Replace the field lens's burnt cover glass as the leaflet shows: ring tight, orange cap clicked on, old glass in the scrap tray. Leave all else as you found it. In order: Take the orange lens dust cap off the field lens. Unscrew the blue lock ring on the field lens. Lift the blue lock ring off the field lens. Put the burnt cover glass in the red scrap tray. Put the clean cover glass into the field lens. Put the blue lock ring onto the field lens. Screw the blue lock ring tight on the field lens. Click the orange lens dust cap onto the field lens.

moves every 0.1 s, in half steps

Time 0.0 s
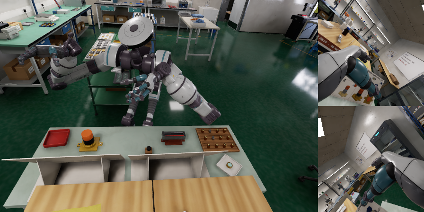C539 R363592435523513404405480475119t521486652i530630654m506630655e312678533 L470606407409516463463507593119t521513652i530370654m506370654e596675453

hold
R500496500e507506490 L500496500e490508497
R501486502e523516470 L501486502e472520493
R501474502e536516458 L501474502e458520491
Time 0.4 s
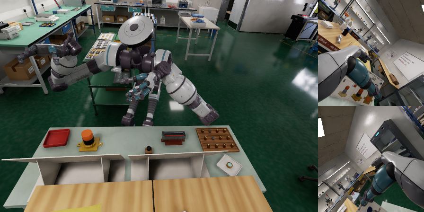C539 R363590436523513404406479474119t521486652i530630654m506630655e314680530 L470604407409516463463507593119t521513652i530370654m506370654e594676452

R500462500e542506456 L500462500e454510492
R498452501e540492457 L498452501e454498492
R500442503498500501500e539482453 L500442503498500501500e452488489
R501446502e536478458 L501444502e456484488
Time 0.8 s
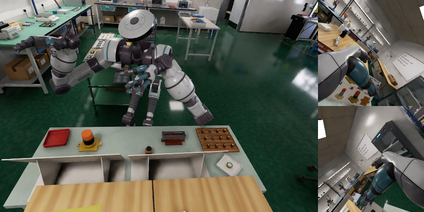C539 R363579436523513404406479474119t521486652i530630654m506630655e323678520 L470593408408515463464507593119t521513652i530370654m506370654e584676450

R500454500e530476467 L500454500e464482492
R500460500e524476479 L499462498e473480498
R500460500e524476479 L500460500e474478499
R500458500e526474478 L500456500e473476498
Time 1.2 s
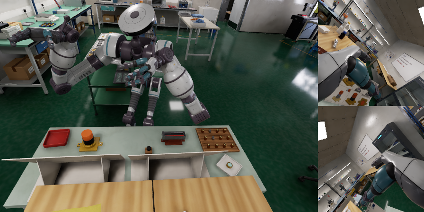C539 R363569436523513404406479474119t521486652i530630654m506630655e328673514 L470583407408515463463507593119t521513652i530370654m506370654e577672449

R500460500e524474482 L500458500e476476501
R500460500e524474485 L500460500e477476503
R500456500e527470479 L500456500e474474499
R500456500e527470479 L500456500e474474499
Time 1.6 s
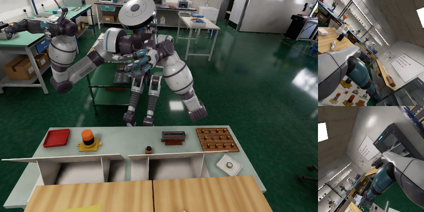C539 R363560436523513404406479474119t521486652i530630654m506630655e334667510 L470574407408515463464507593119t521513652i530370654m506370654e572666449

R500460500e528474484 L500462500e477476503
R500460500e530474483 L500462500e474476505
R500460500e536474481 L500458500e468476504
R500462497e542478479 L499462498e466480508
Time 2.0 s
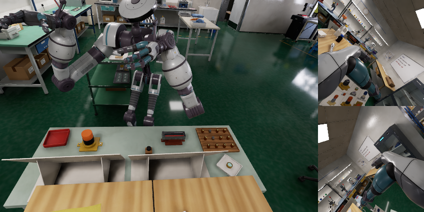C539 R363552436523513404406479474119t521486652i530630654m506630655e340661506 L470566407408515463463507593119t521513652i530370654m506370654e566661450

R499472496e545486486 L499472498e469488516
R499486496e546498488 L498486497e468500517
R499498496502500499500e539508485 L500498497e470510510
Re522506486 L499504498502500499500e481510502
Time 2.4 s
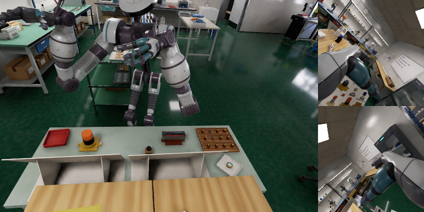C539 R363550435524514404406480474119t521486652i530630654m506630655e349660503 L470564407408516463463506593119t521513652i530370654m506370654e560661453

R499500498
hold
hold
R512524489497496510500t500502501i500498501m500498500
